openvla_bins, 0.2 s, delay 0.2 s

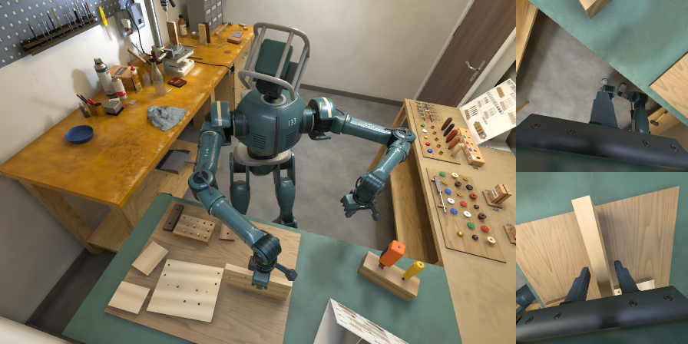R 11 346 827, -6 67 74, -23 71 -67, 44. L 357 166 995, -8 61 79, -98 7 -16, 0. Base. Camera 978, 5 -67 -74

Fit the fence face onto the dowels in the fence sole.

127 136 137 128 128 128 103 128 128 128 128 128 128 0 128 128 128
